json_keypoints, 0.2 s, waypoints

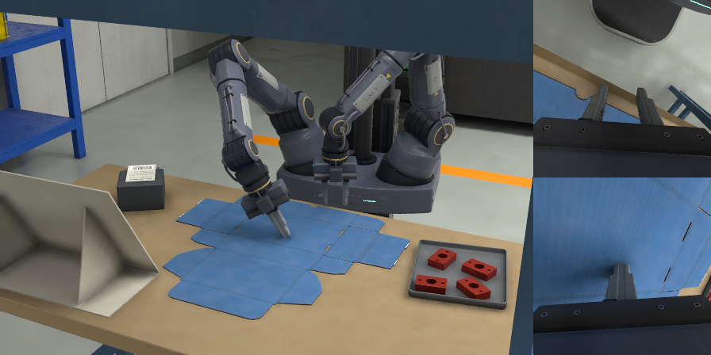R 541 -88 16, -4 47 -88, -22 85 47, 0. L 327 -9 14, -6 1 -100, -26 96 3, 40. Base. Camera 2113 364 860, -88 -28 -39, -29 96 -1
{"right": {"points": [545.9, -144.9, 121.9, 542.9, -96.6, 11.6, 538.4, -79.6, 21.0]}, "left": {"points": [334.2, -9.9, 133.8, 319.4, 20.4, 14.8, 335.1, -37.7, 13.3]}, "base": [0.0, 0.0, 0.000]}

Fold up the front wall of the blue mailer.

{"right": {"points": [545.2, -144.3, 108.6, 542.2, -96.6, -2.0, 537.7, -79.3, 7.5]}, "left": {"points": [338.6, -10.1, 129.8, 324.7, 19.7, 10.5, 340.4, -38.5, 9.4]}, "base": [-0.3, -0.1, 0.000]}
